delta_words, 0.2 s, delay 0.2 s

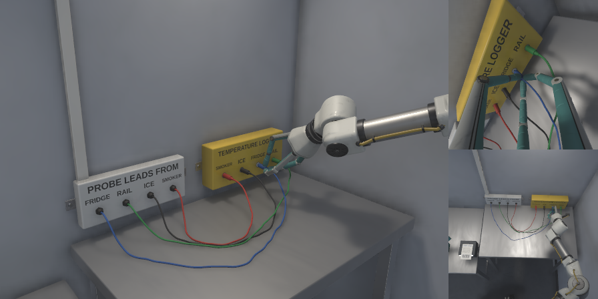R 127 418 1072, -48 67 57, 43 74 -51, 6, tips 0 -12 198, 6 3 199, -7 4 199. Base. Camera 1395, 0 32 95, 100 0 0

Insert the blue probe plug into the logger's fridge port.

R left 8 up 4 away 9 tipaway 0 open 4t500516495i480489490m521487490 B500500500
